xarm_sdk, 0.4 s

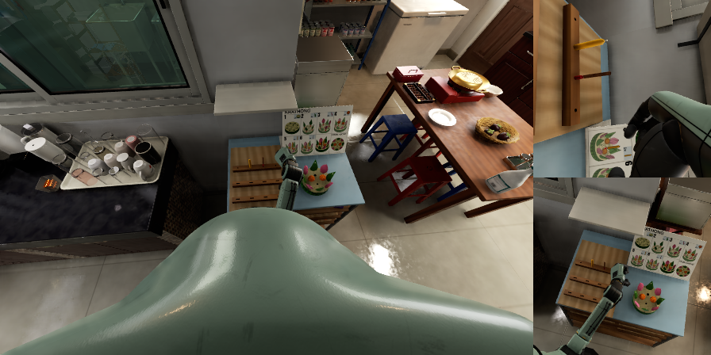R 652 -178 164, 42 -53 -74, 82 57 7, 30, tips 22 22 130, 21 91 134, 8 52 90, -14 48 80. Camera 97 -6 952, 50 -4 -86, -8 -100 0
arm.set_servo_cartesian([652.3, -178.1, 164.0, 174.8, 42.1, 121.0])
arm.set_gripper_position(221)
arm.move_thumb(21.7, 22.3, 130.2)
arm.move_index(21.2, 90.5, 133.7)
arm.move_middle(8.3, 52.3, 89.7)
arm.move_ring(-13.7, 48.3, 79.9)

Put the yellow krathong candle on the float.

arm.set_servo_cartesian([683.5, -85.7, 162.9, 170.4, 48.4, 132.4])
arm.set_gripper_position(109)
arm.move_thumb(22.5, 33.2, 129.1)
arm.move_index(23.5, 79.9, 130.9)
arm.move_middle(8.3, 52.2, 89.6)
arm.move_ring(-13.7, 48.3, 79.6)
